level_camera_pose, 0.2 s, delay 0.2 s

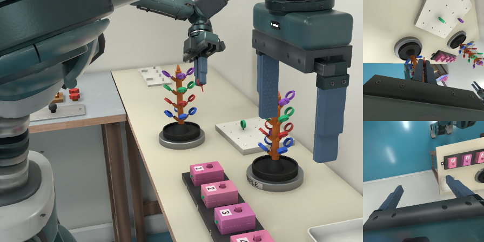R 108 191 452, 0 100 0, -27 0 96, 110. L 34 371 1214, -4 77 -64, 55 -52 -65, 6. Base. Camera 515, -2 37 93, 100 5 0
R527548363500600500473500596110 L509593554496577436555448435006 B500500500

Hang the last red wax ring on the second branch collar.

L498593554493570429531434432000
